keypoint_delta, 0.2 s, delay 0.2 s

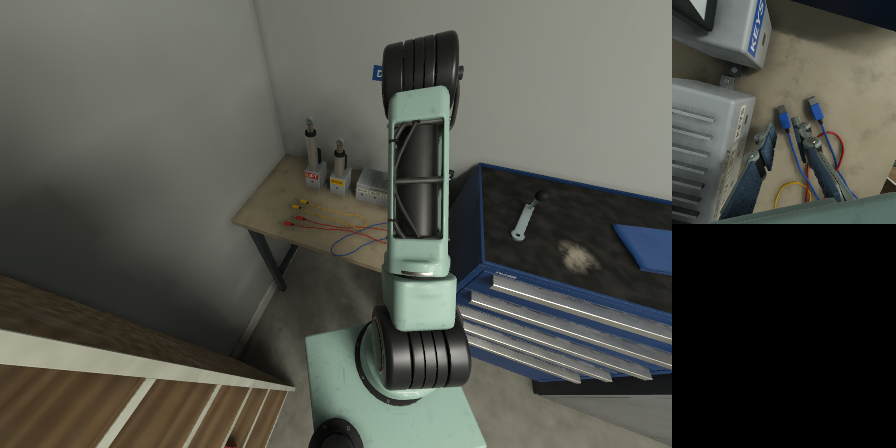R 245 656 557, 10 99 1, 17 -1 -98, 28. Camera 713, 0 79 61, 100 0 0

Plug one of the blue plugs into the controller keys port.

R492506498499500501498500501
